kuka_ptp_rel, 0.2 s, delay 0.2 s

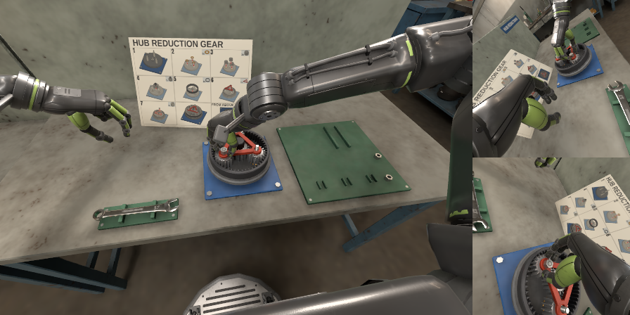R joints 116 32 -117 116 75 -43 52, 449 -33 104, 0 -2 -100, 75 66 -1, 25, tips 15 27 124, 24 67 125, 7 68 125, -10 40 66, -21 39 59. L joints 60 54 -34 98 103 -82 -33, 479 223 170, 6 -17 -98, -34 93 -18, 26, tips 15 -27 124, 23 -67 126, 6 -67 125, -10 -40 66, -21 -39 59. Torso joints 355. Base. Head -9 50. Camera 98 -11 489, 63 -10 -77, -16 -99 0

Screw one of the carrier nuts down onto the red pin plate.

R: PTP_REL {A1 -4.06, A2 0.89, A3 3.82, A4 -4.98, A5 14.88, A6 -1.89, A7 -26.94}
R: GRIP(25.8)
L: PTP_REL {A1 -0.08, A2 0.01, A3 -0.01, A4 0.01, A5 -0.02, A6 0.06, A7 -0.05}
L: GRIP(25.7)
